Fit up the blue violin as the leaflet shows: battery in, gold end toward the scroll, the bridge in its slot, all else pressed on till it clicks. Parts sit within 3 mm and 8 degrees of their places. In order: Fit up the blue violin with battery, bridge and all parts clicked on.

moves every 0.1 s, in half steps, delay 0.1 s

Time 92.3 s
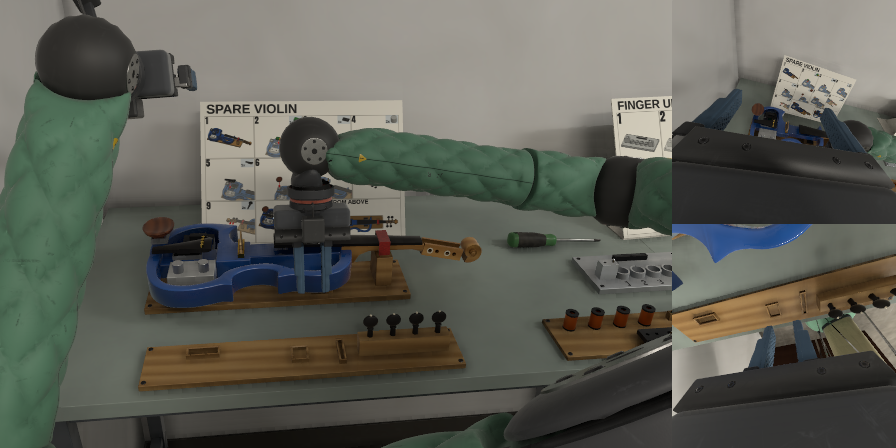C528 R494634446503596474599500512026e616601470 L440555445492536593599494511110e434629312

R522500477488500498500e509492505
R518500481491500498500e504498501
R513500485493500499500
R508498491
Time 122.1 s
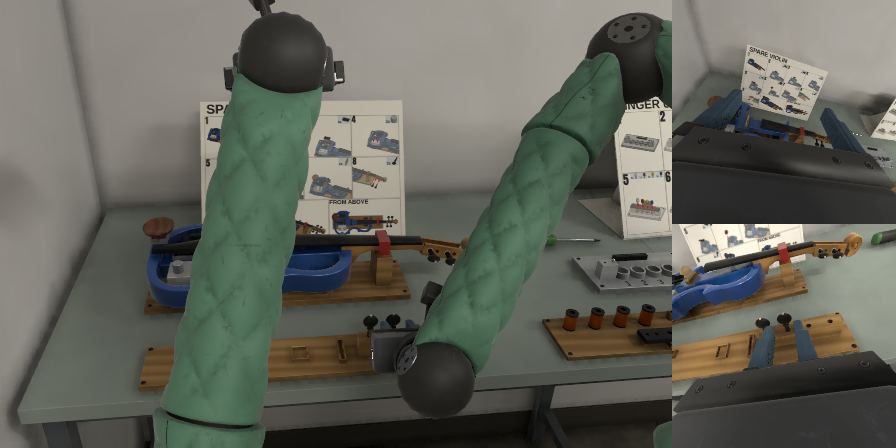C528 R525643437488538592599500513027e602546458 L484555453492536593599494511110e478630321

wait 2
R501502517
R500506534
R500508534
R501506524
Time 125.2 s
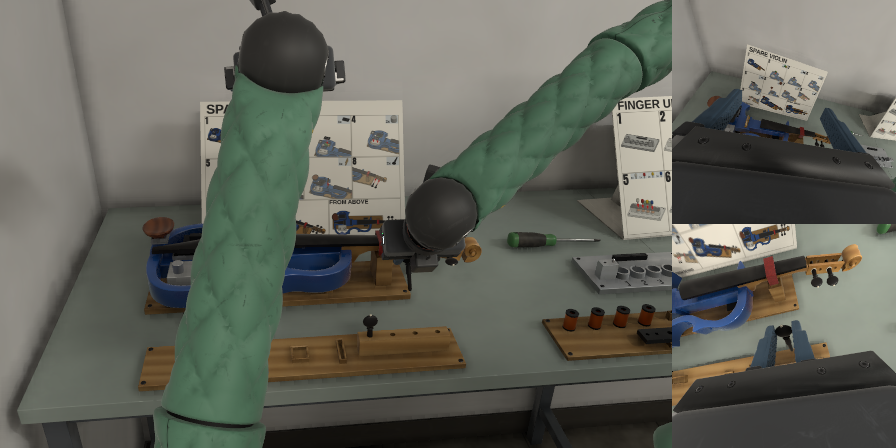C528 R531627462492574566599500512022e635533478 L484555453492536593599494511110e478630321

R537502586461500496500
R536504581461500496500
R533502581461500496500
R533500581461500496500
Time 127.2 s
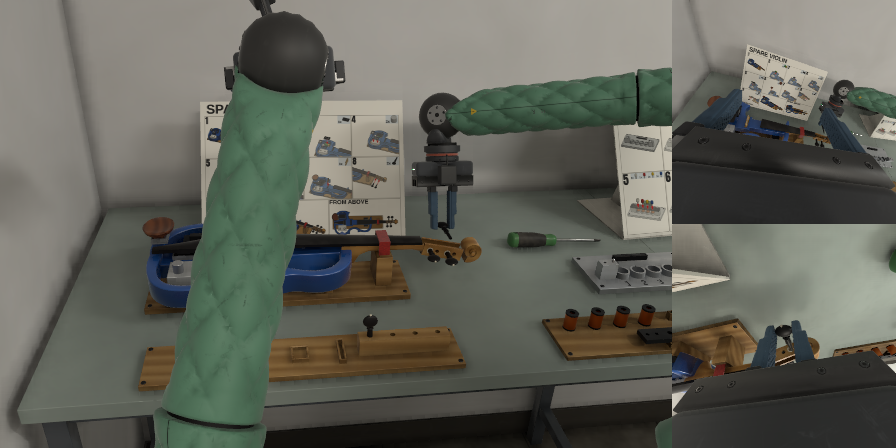C528 R553646519504593463599501512022e666566488 L484555453492536593599494511110e478630320

hold
R503500500
hold
R504500498
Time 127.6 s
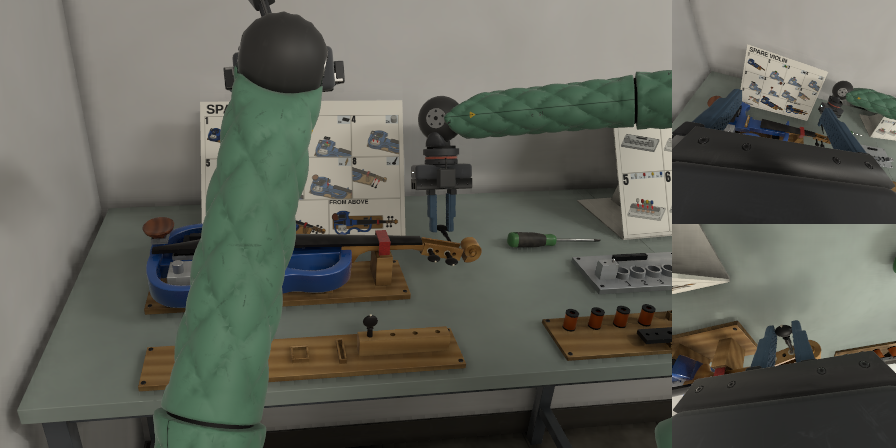C528 R553647519504593463599500512022e665567488 L484555453492536593599494511110e478630320

hold
hold
hold
R503498497
R502500491497504500500
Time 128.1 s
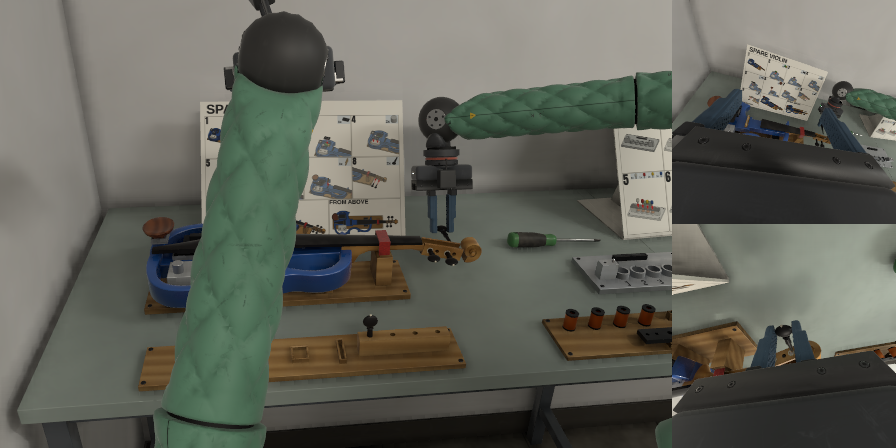C528 R553647519504593463599500512022e665567488 L484555453492536593599494511110e478630320

R502500488496506499500
R503498487
R504498485
R506498487
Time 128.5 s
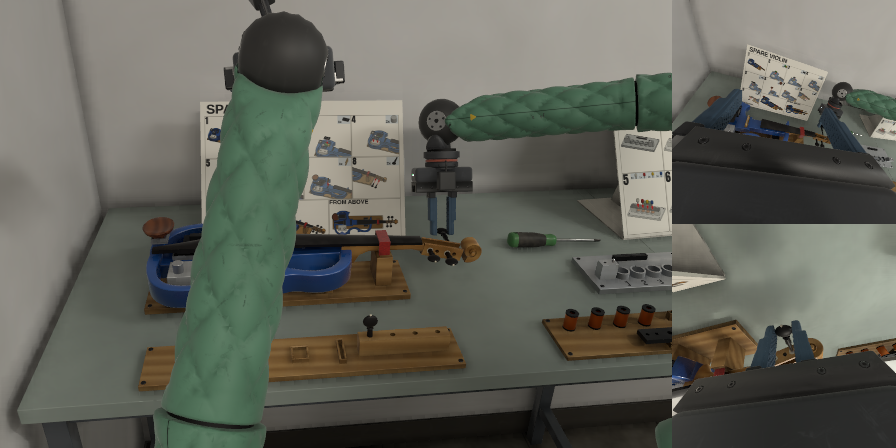C528 R553648517504592461600500510022e665568488 L484555453492536593599494511110e478630320

R506496487
R503496487
R504496485
R504496485e483502496
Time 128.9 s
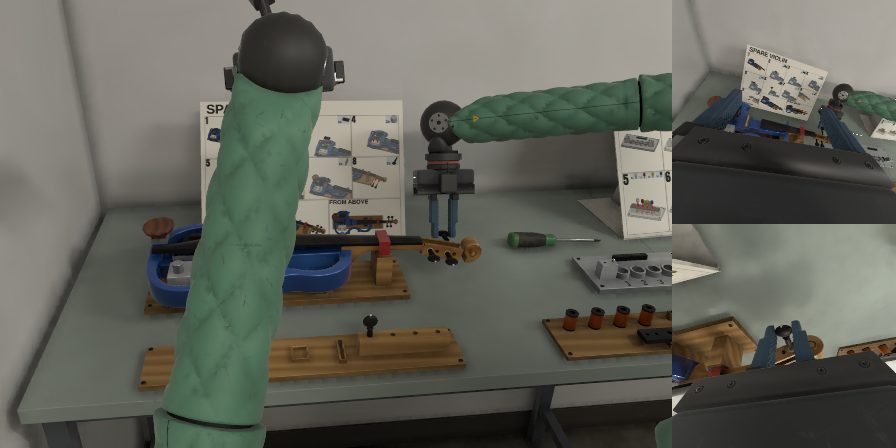C528 R554648514504592461600500510022e667568488 L484555453492536593599494511110e478630320

R505496488
R504498485
R504498485
R504498485
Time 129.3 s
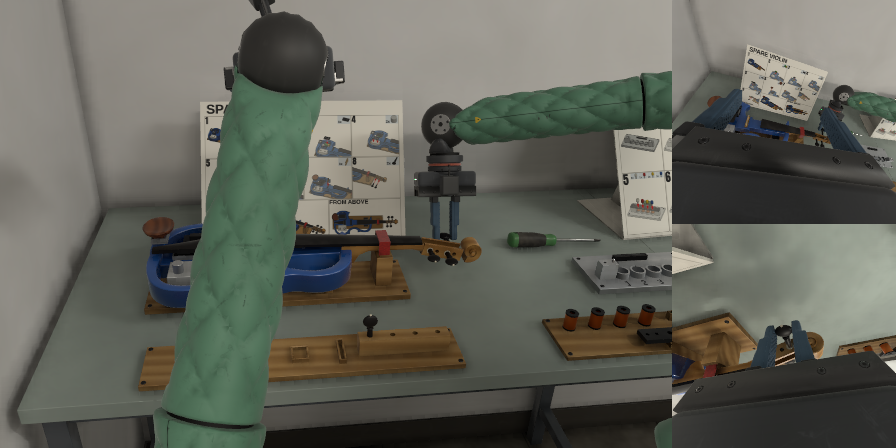C528 R554648512504592461600500509022e668566489 L484555453492536593599494511110e478630320

R504496485
R506498484
R506498481
R506498481
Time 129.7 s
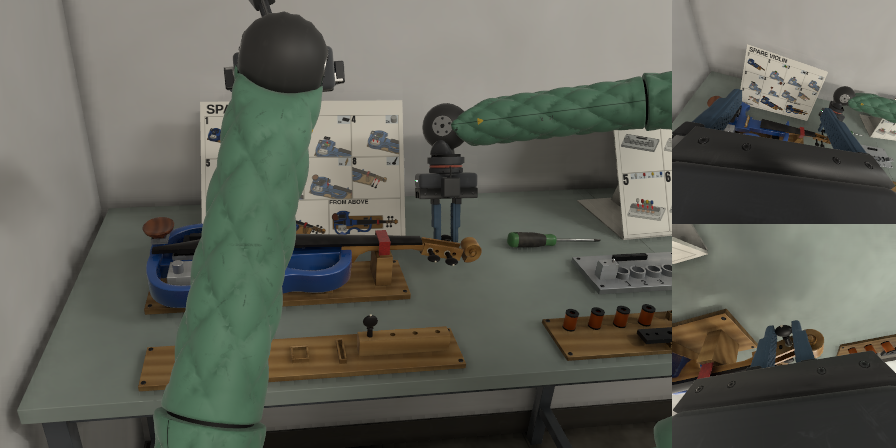C528 R554648510503592461600500509022e670566489 L484555453492536593599494511110e478630320

R504498483
R504496498500500500500
hold
hold
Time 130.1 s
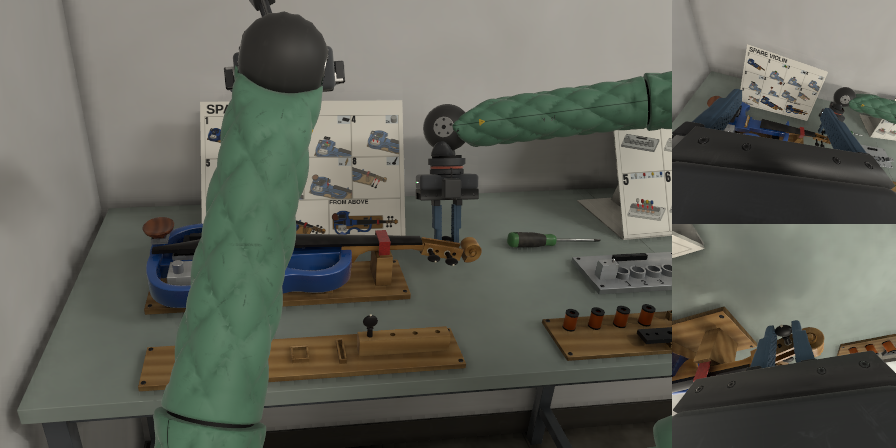C528 R554648509503592462600500509022e670566489 L484555453492536593599494511110e478630320

hold
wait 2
R503498497500500500515
R503498497498498499505
hold
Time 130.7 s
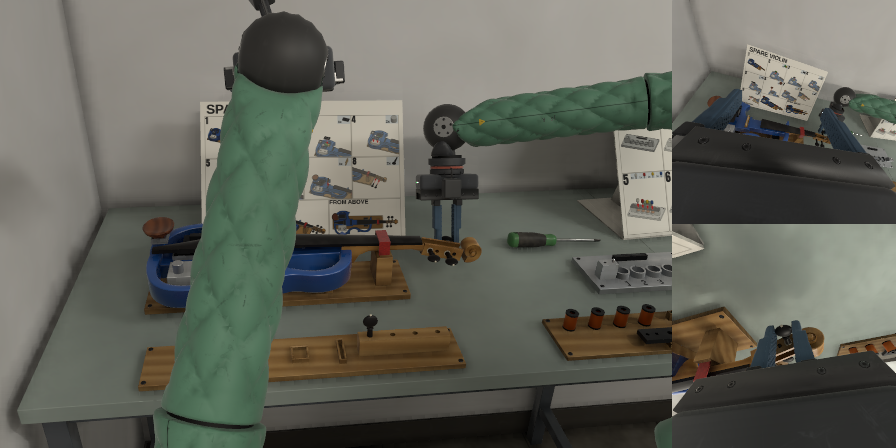C528 R554648509503592462600500509022e670566489 L484555453492536593599494511110e478630320

R503496500499500502500
hold
hold
hold
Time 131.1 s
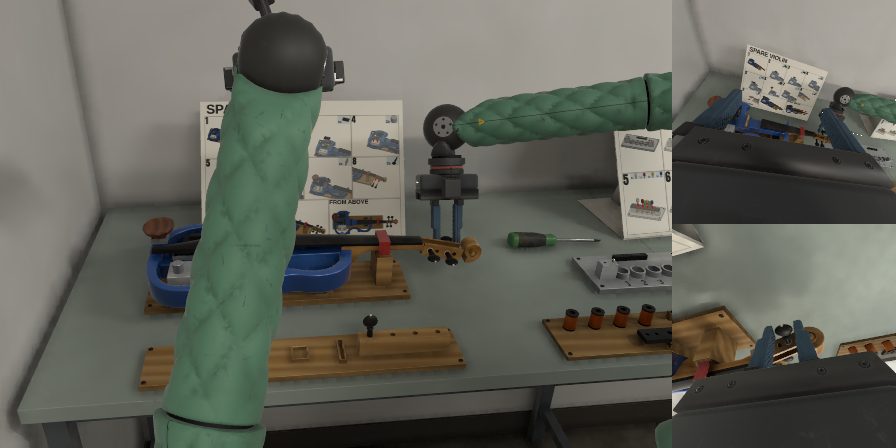C528 R554648509503592461600501510027e670566489 L484555453492536593599494511110e478630320

hold
R501474498506500500500
R500450497513500500500
R496430492526500504500
R493434481533500504500
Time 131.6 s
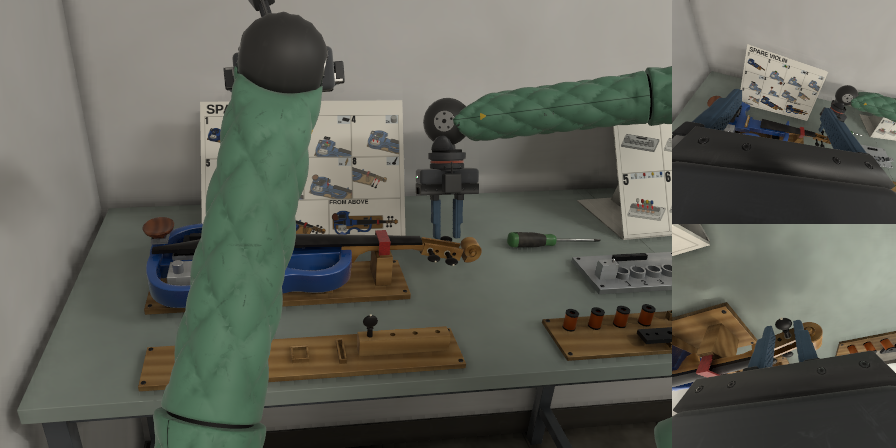C528 R554643509503594465600500510027e671563490 L484555453492536593599494511110e478630320

R483436464537498505500
R476450448539498504500
R467468430539500504500
R461478417539500504500
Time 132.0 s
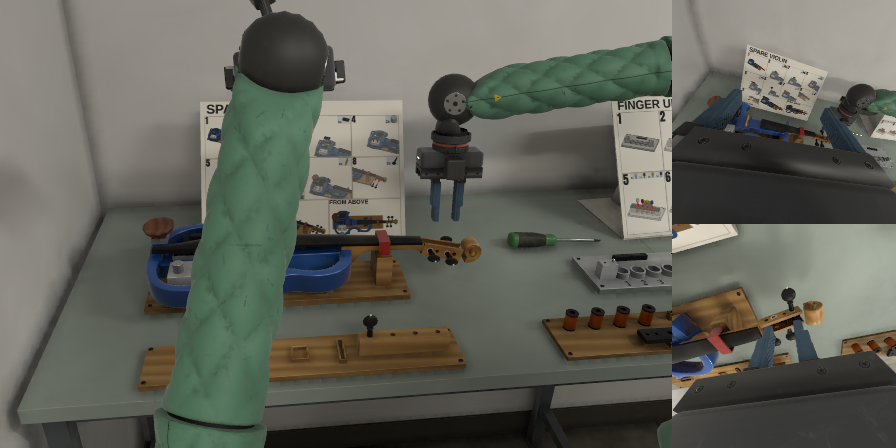C528 R551632502500599490599501511027e674550491 L484555452492536593599494511110e478630320

R460488408537500506500
R458492404537498506500
R459496403540498505500e419470481
R460494405539500504500e410472476
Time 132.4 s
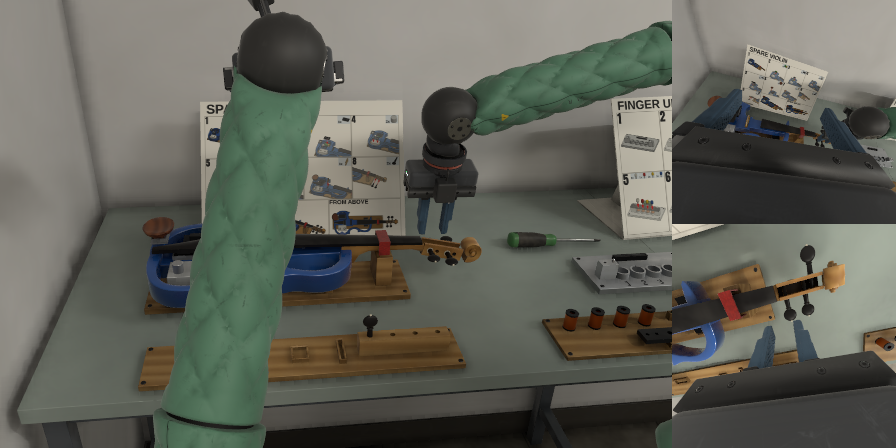C528 R542629484497598517599501511027e666542489 L484555453492536593599494511110e478630320

R458492401539500504500e400476470
R458494404539500504500e392484463
R458492404540498505500e386482455
R458492404539500504500e379488447
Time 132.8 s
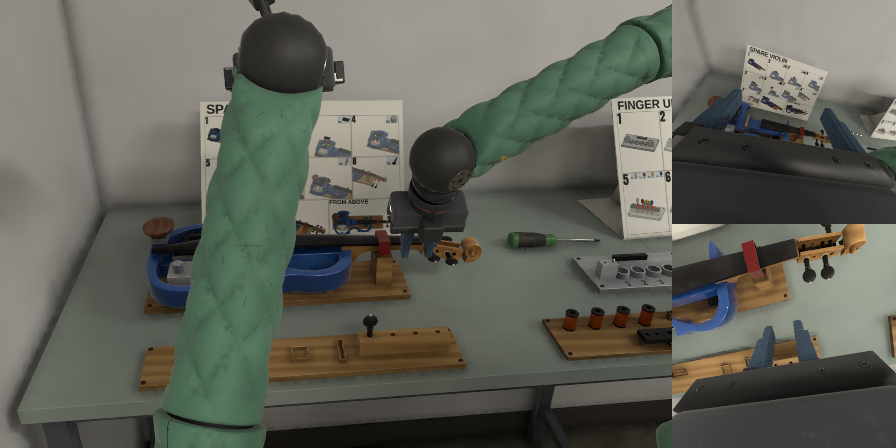C528 R533628465494590544599501512027e647535483 L484555453492536593599494511110e478630320

R459494403539500504500e376492439
R460498408539500504500e380498435
R464508419540498505500e382506429
R471518436539500504500
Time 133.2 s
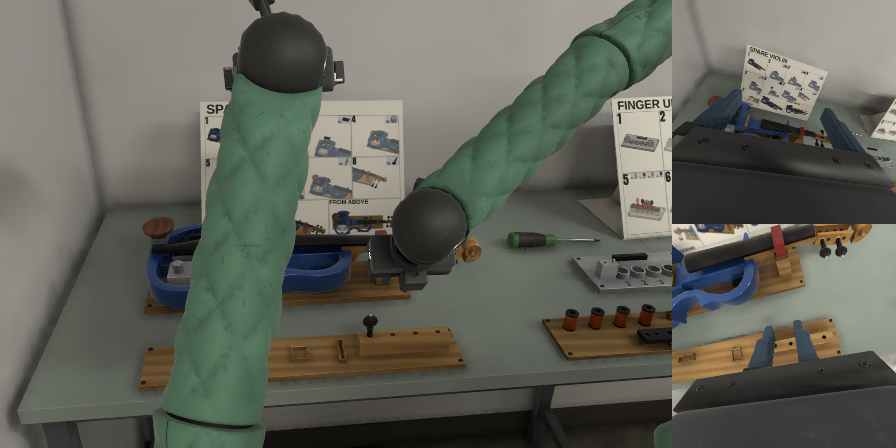C528 R524628445491574567599501512027e623531471 L484555453492536593599494511110e478630321

R478534455539500504500
R482544472539500504500
R489546488533500504500
R494542498526500504500
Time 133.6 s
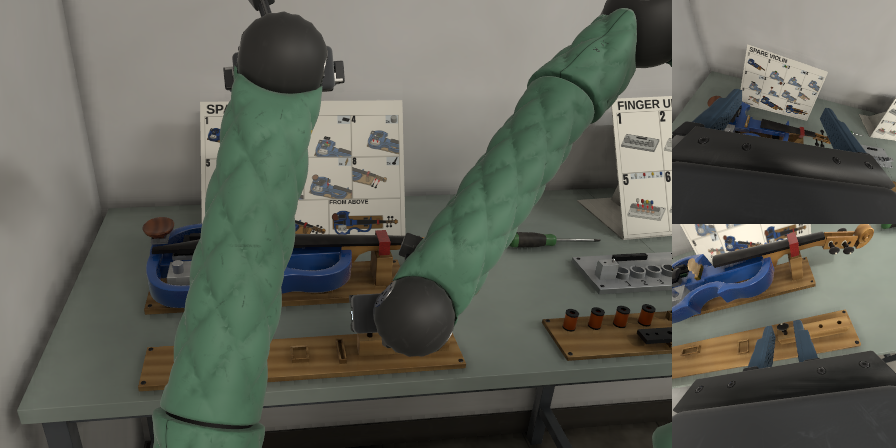C528 R518634435489552585599500513027e603535457 L484555453492536593599494511110e478630321

R499532504519500503500
R500520506513500500500
R502512504507500501500
R502508504
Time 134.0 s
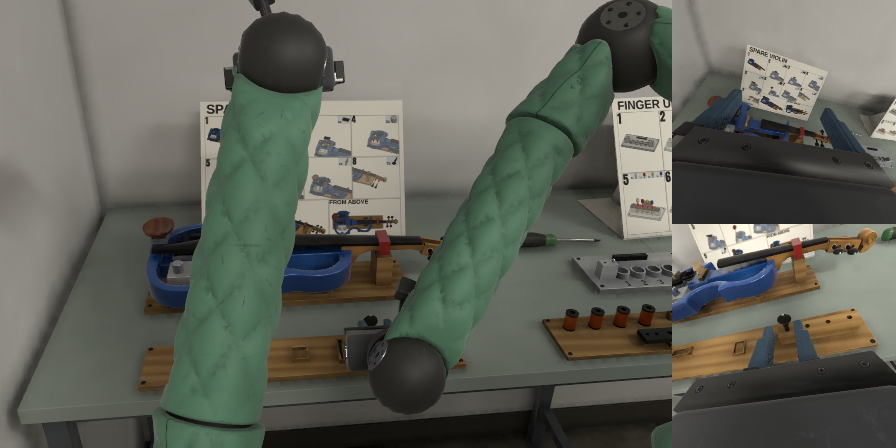C528 R516642435489539591599500512027e596540451 L484555453492536593599494511110e478630321

R502504501
R503500503
R503498503
hold
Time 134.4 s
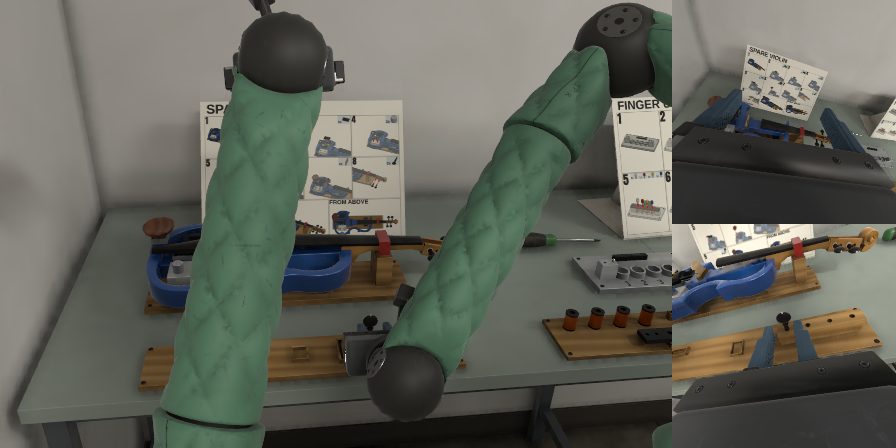C528 R516644436489538592599500513027e595542451 L484555453492536593599494511110e478630321

R503498500
R503498500
hold
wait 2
R500500516502500501500
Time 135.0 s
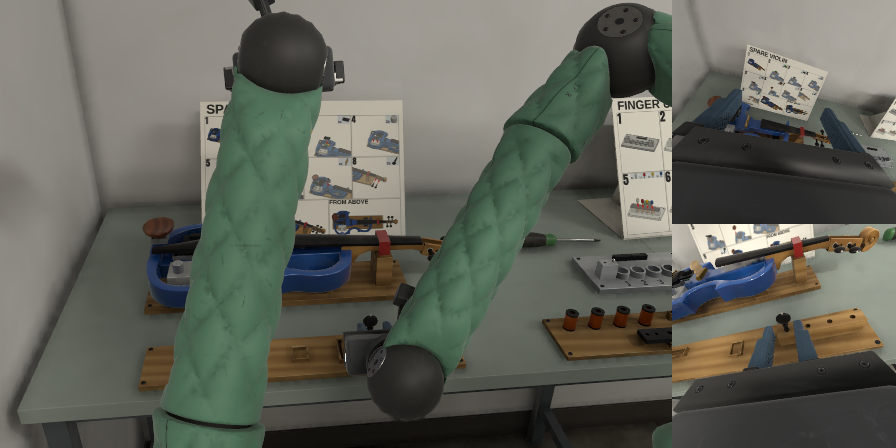C528 R516644437489538592599500513027e595542451 L484555453492536593599494511110e478630321

R498502530e498502499
R500504531e500502500
R499502523e502510504
R501504514e503518505
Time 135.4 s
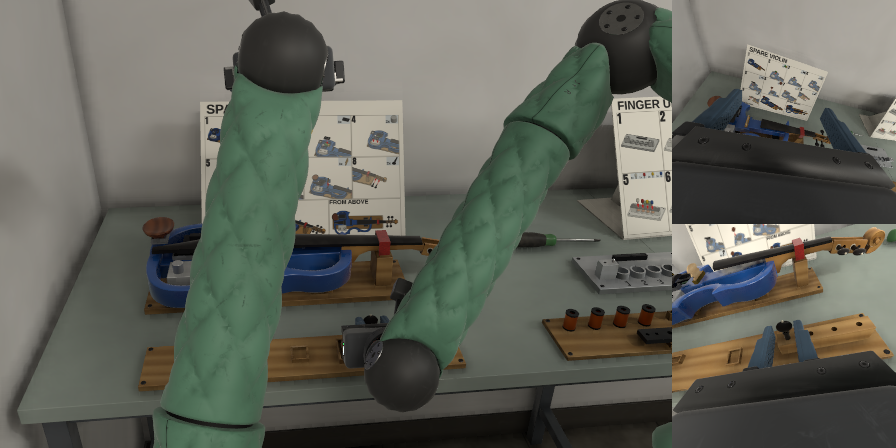C528 R516645442488537592599500513027e596541452 L484555453492536593599494511110e478630321

R501502511e498510499
R502502507e497512497
Re497506497
hold
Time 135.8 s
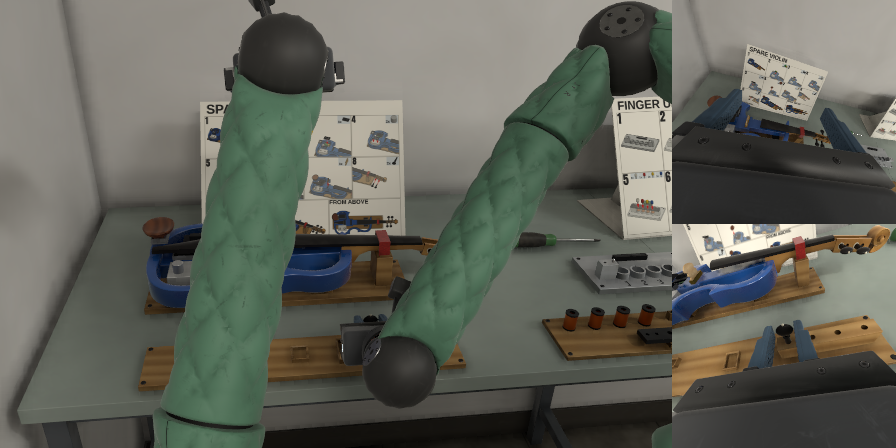C528 R515645444488537592599500513027e596542452 L484555453492536593599494511110e478630321

hold
hold
R504498498500500500473
hold
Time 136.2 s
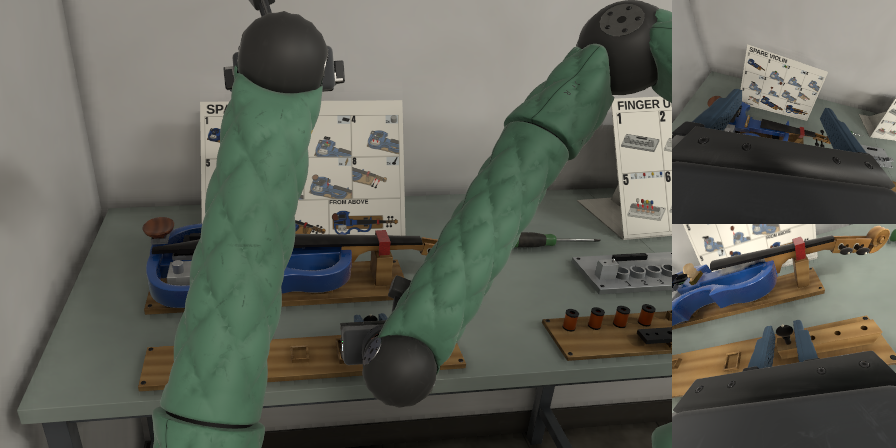C528 R515646444488537592599500513027e596541452 L484555453492536593599494511110e478630321

hold
R503496500
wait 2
R501472498
R501448498
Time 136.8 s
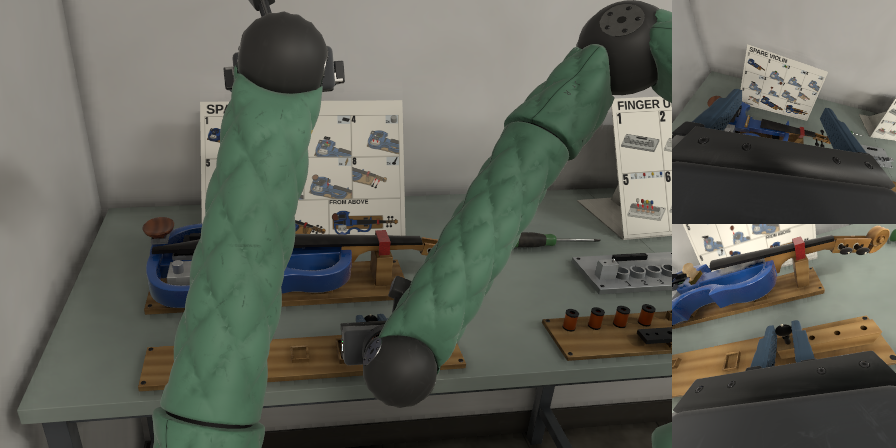C528 R515646444488537592599500513022e597541452 L484555453492536593599494511110e478630321

R504432498496500499500
R508430499488500498500
R521432500476500498500
R536438504467500496500
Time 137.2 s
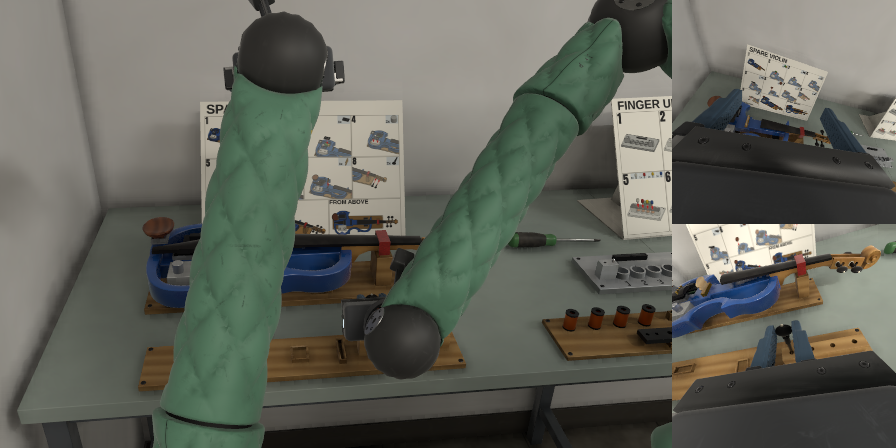C528 R515634444488541591599500513022e601533455 L484555453492536593599494511110e478630321

R553460508461500496500e583474560
R561480512460500495500
R557496520460500495500
R546504529460500495500
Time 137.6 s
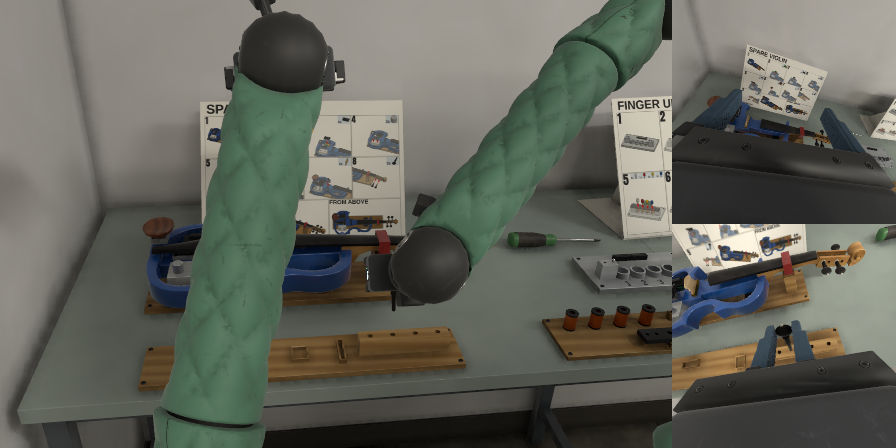C528 R525626445490563577599500513022e618526467 L484555453492536593599494511110e478630321

R539506546460500495500
R535504561460500495500
R535504582460500495500e600526549
R533502591461500496500
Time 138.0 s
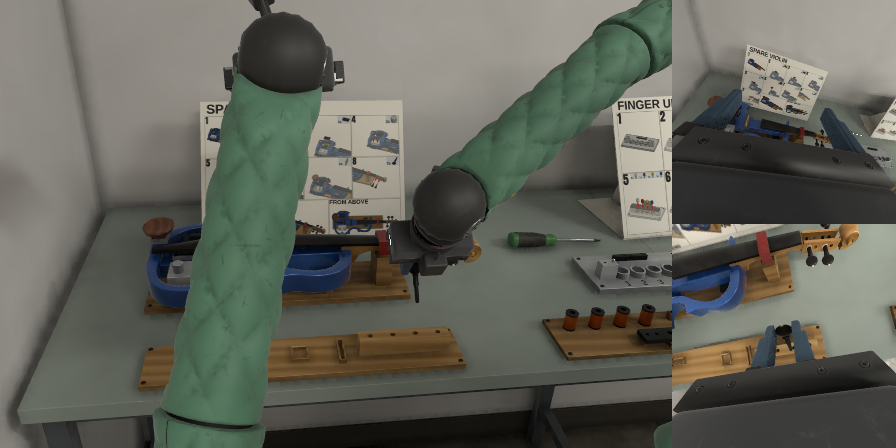C528 R533627455493582556599500513022e638529479 L484555453492536593599494511110e478630321

R528500603464500496500
R523500603467500496500
R520500603469500497500
R518500602469500497500
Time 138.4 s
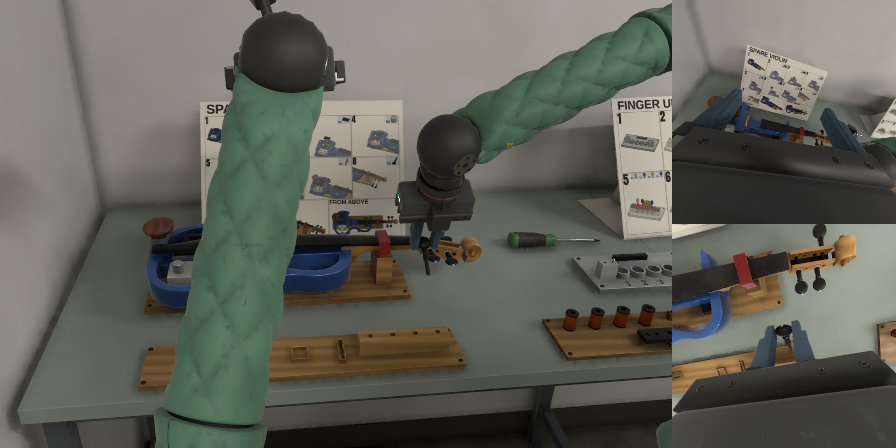C528 R538628475496594533599499513022e656534486 L484555453492536593599494511110e478630320

R519498601466500497500
R516498595464500496500
R516500598463500495500
R516504598464500496500
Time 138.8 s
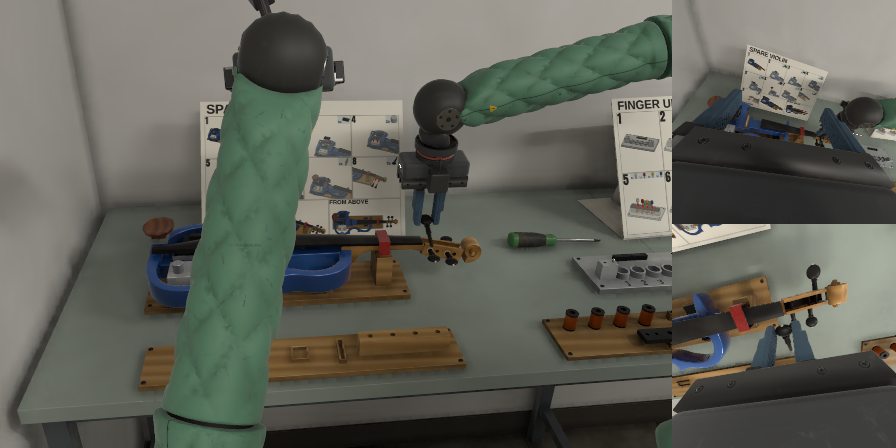C528 R541628496499600509599500513022e666542489 L484555453492536593599494511110e478630320

R516512592461500496500
R515524575461500496500
R513534550463500495500
R509538529467500496500
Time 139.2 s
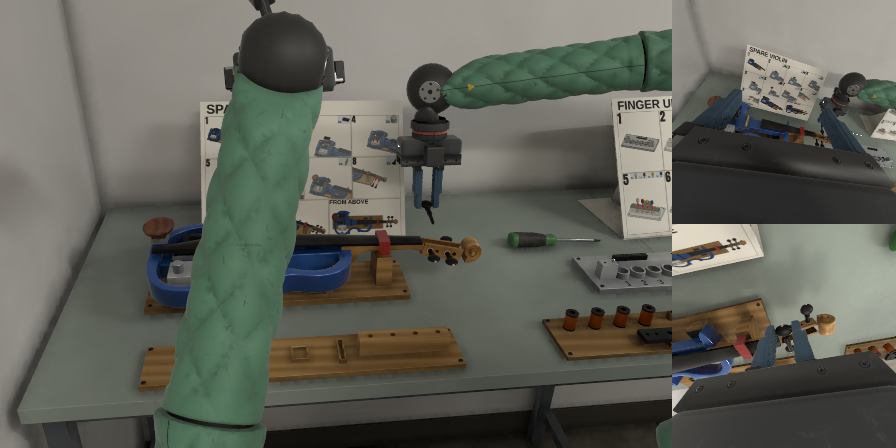C528 R544631514502598481599500513022e663552489 L484555453492536593599494511110e478630320

R505542510476500498500
R503540500487500500500
R504532495496500499500
R506524500
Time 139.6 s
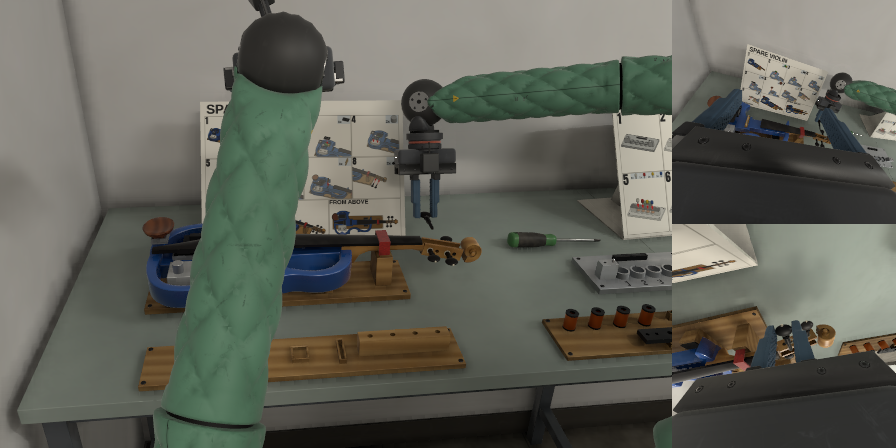C528 R544640518504593464599501513022e657562487 L484555453492536593599494511110e478630320

R503514500
R503510500
hold
R503502500
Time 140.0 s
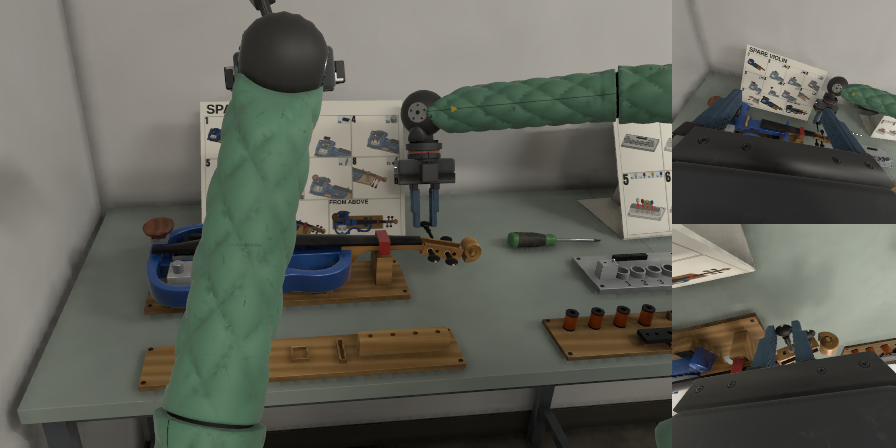C528 R545644518505593463599500513022e656565486 L484555453492536593599494511110e478630320

hold
R504500498
hold
hold
hold
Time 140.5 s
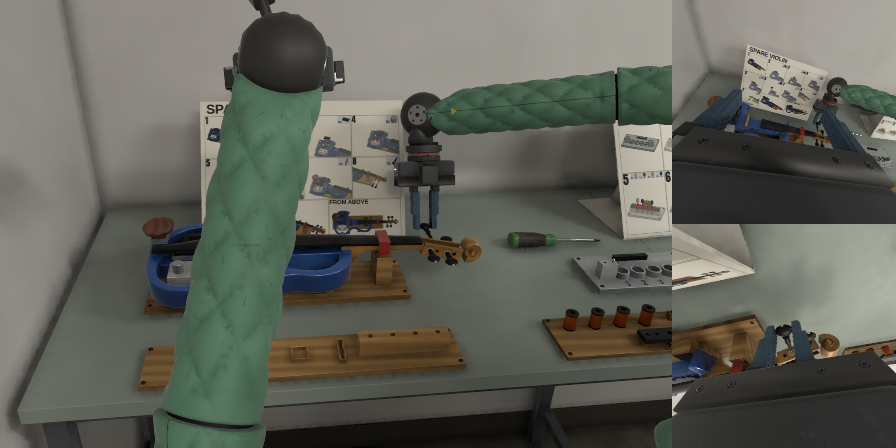C528 R545645518505593463599500513022e656565486 L484555453492536593599494511110e478630320

R503498497500502500500
R503500497
R504500495498502499500
R504500493
R505498488500502500500
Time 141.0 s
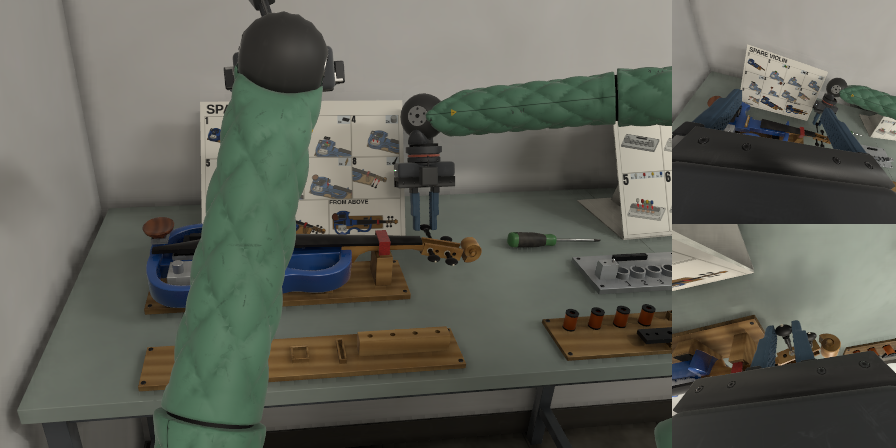C528 R545646518505593463599500512022e656565486 L484555453492536593599494511110e478630320

R506498487
R506496487
R505496488
R505496488
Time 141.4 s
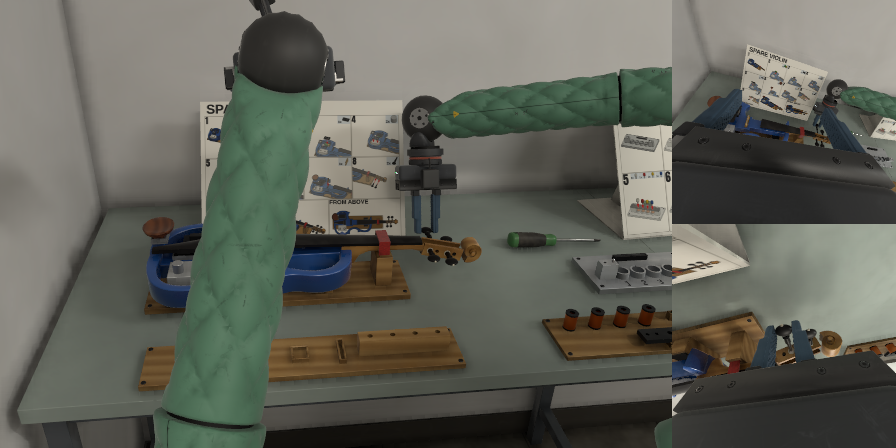C528 R545646515505593463599500511022e658565487 L484555453492536593599494511110e478630320

R504498485
R504498485
R503496487e478504495
R503496487
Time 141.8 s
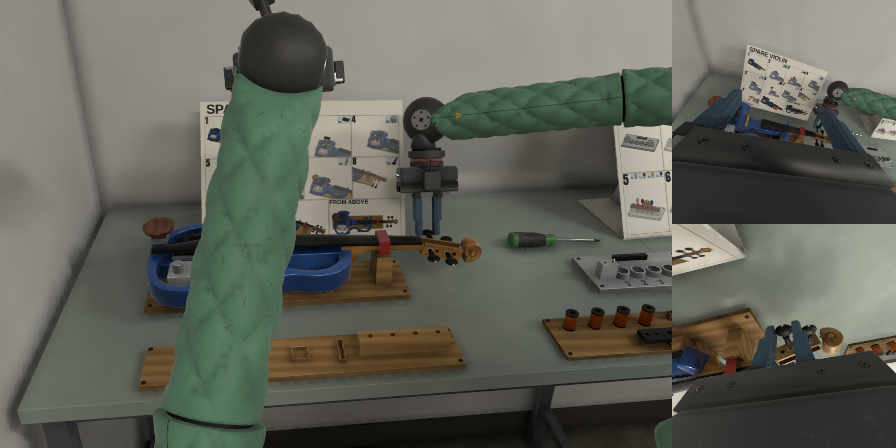C528 R546646513504593463599500511022e659565487 L484555453492536593599494511110e478630320

R504496485
R506496484
R504496485
R504496485
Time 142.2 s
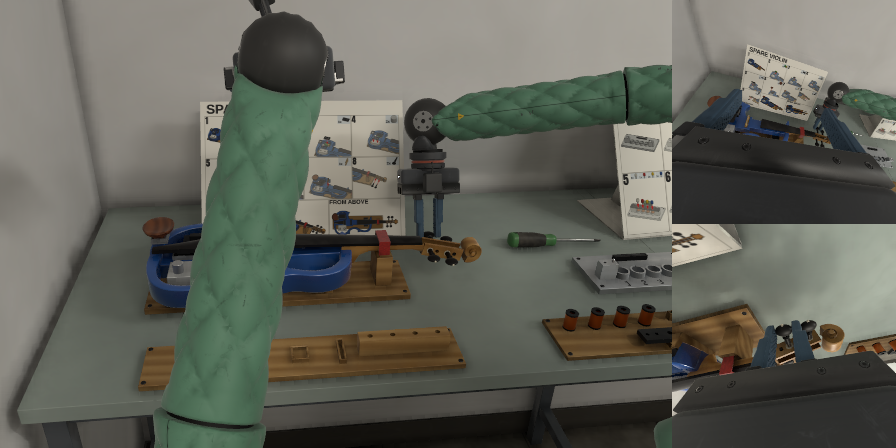C528 R546646511504593463599500511022e660564487 L484555453492536593599494511110e478630320

R504496483
R506498481
R506498481
R504498483
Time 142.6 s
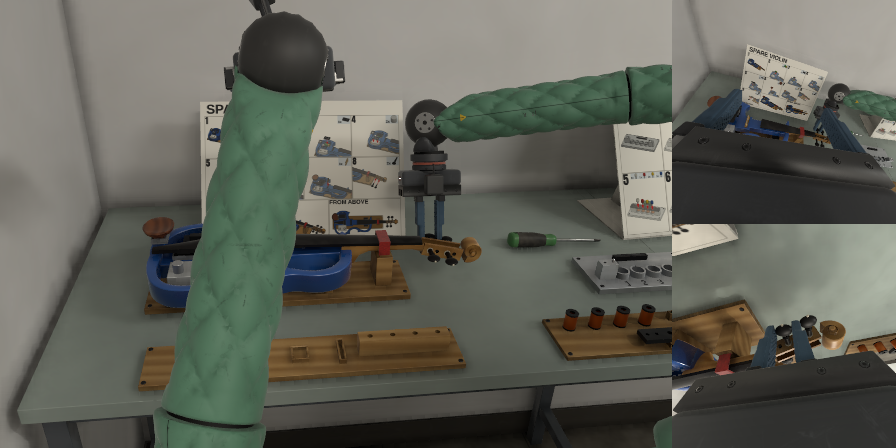C528 R546646508504593464599500511022e661563488 L484555453492536593599494511110e478630320

R504496498500500500500
hold
R504496498497500500500
hold
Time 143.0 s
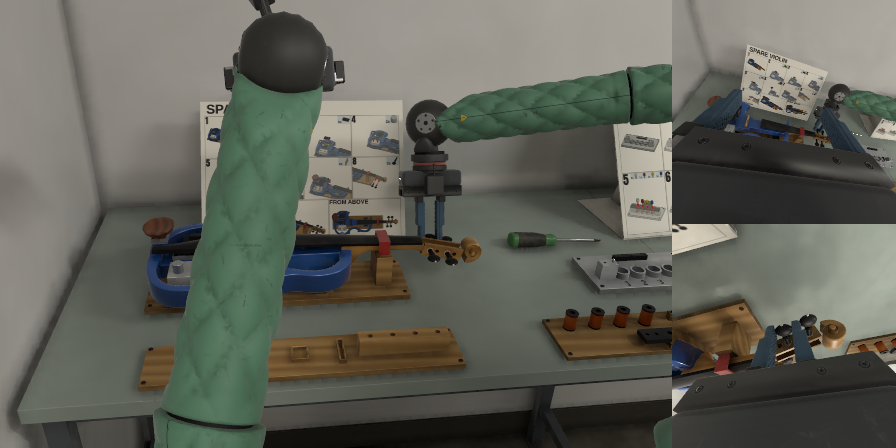C528 R546646508504593464599500511022e662563488 L484555452492536593599494511110e478630320

hold
hold
R503498497500498500514
R503498497500498500505
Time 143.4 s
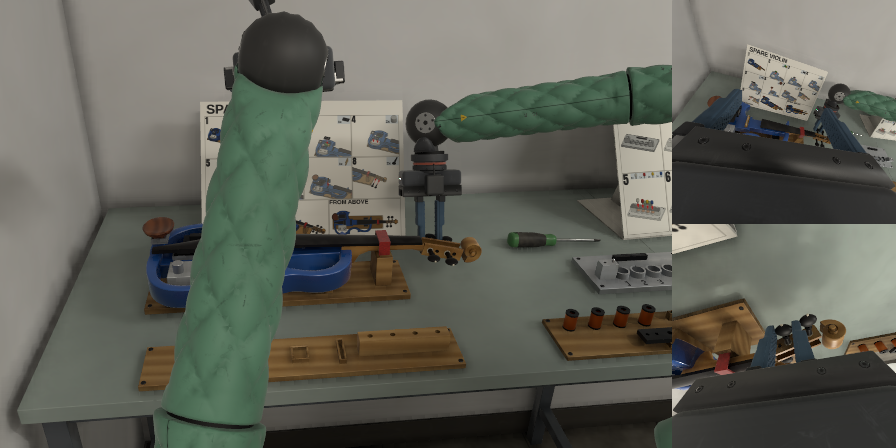C528 R546646508504593463599500511022e662564488 L484555453492536593599494511110e478630320

hold
hold
R506498500
hold
